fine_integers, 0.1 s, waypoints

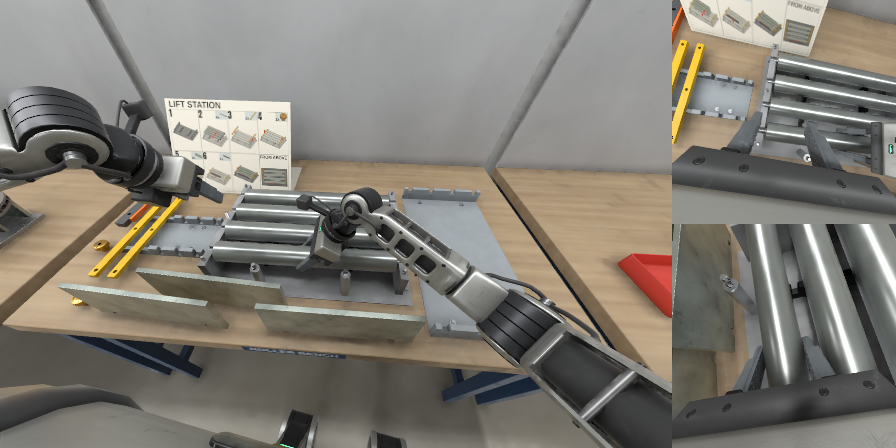R 416 153 62, -7 58 -81, 99 12 0, 50. L 400 341 231, 55 4 -83, 7 -100 0, 60. Base. Head 11 46. Camera 120 16 502, 68 14 -72, 20 -98 0
41613,15260,6228,-17309,-19624,-5611,4954,40050,34091,23073,-29852,-1081,-8954,5955,0,0,0,2003,8012

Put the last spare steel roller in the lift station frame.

41613,15252,6222,-17362,-19463,-5798,5955,39950,34109,23110,-29849,-1031,-8977,5955,-2,-2,2,2003,8012
